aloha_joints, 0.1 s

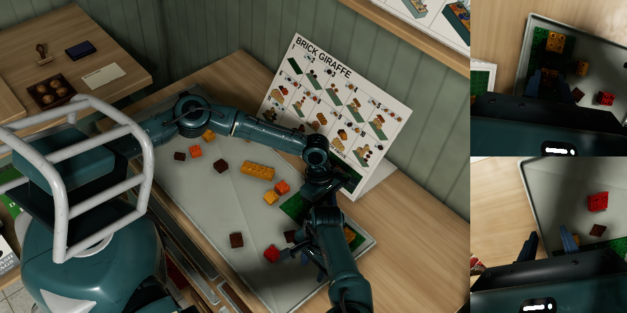R joints 115 37 -124 105 -74 68 53, 449 -174 72, -1 0 -100, -10 100 0, 43. L joints 97 -2 -114 49 125 -60 -40, 582 -71 62, 5 -34 -94, -99 -14 0, 30. Torso joints 337. Base. Camera -1 -532 1140, 35 54 -77, 83 -55 -1
[1.689, -0.033, -1.996, 0.857, 2.178, -1.056, -0.700, 0.28, 2.000, 0.646, -2.169, 1.825, -1.294, 1.186, 0.921, 0.39, 0.337, 0.000, 0.000, 0.000]

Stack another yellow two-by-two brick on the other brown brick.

[1.676, -0.035, -1.996, 0.848, 2.171, -1.049, -0.706, 0.00, 1.999, 0.645, -2.168, 1.822, -1.292, 1.187, 0.917, 0.39, 0.337, 0.000, 0.000, 0.000]
